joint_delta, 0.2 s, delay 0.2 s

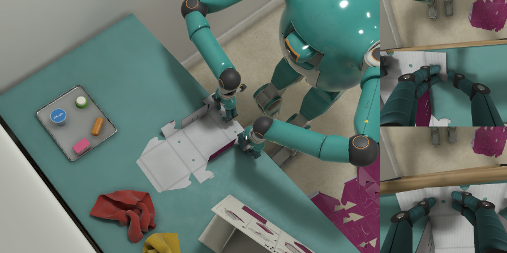R joints 86 39 -69 103 75 -90 -8, 438 -41 17, 0 1 -100, 3 100 1, 30, tips 0 -24 145, 12 23 146, -12 23 146. L joints 104 59 -96 107 94 -60 -28, 459 125 23, -1 -13 -99, 10 99 -13, 13, tips 0 16 146, 12 -15 146, -12 -14 146. Torso joints 437. Base. Camera 1073 480 1624, -28 -31 -91, -79 61 4

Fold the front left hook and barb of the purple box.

R492502498499495510495502t500499501i500500500m500501500 L541434461482470445568499t500500500i500500500m500500500 B500500500
